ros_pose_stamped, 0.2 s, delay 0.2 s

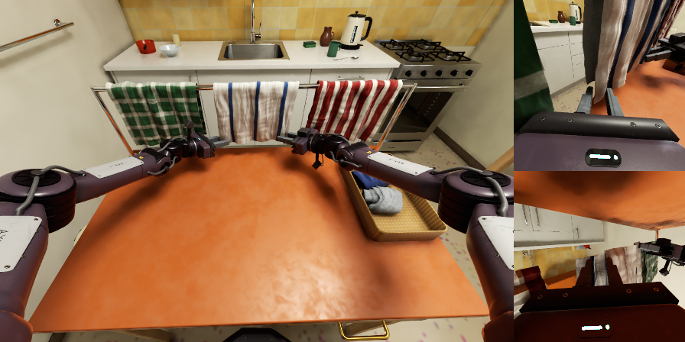R 774 -101 942, 62 74 -26, -77 64 -1, 24. L 774 130 924, 62 -74 -26, -76 -64 0, 24. Base. Head 0 46. Camera 138 0 1411, 69 0 -72, 0 -100 0
right_pose: {position: {x: 0.7735, y: -0.1014, z: 0.9415}, orientation: {x: -0.338, y: 0.718, z: 0.256, w: 0.552}}
right_gripper: {position: 0.0242}
left_pose: {position: {x: 0.7738, y: 0.1297, z: 0.9235}, orientation: {x: 0.720, y: -0.336, z: 0.551, w: 0.254}}
left_gripper: {position: 0.0240}
base: {forward: 0.0000, left: 0.0000, turn_left: 0.000}
head: {pan: 0.000, tilt: 0.800}

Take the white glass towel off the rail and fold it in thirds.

right_pose: {position: {x: 0.7733, y: -0.1012, z: 0.9414}, orientation: {x: -0.338, y: 0.718, z: 0.256, w: 0.552}}
right_gripper: {position: 0.0113}
left_pose: {position: {x: 0.7736, y: 0.1298, z: 0.9241}, orientation: {x: 0.720, y: -0.336, z: 0.551, w: 0.254}}
left_gripper: {position: 0.0110}
base: {forward: -0.0001, left: -0.0001, turn_left: 0.000}
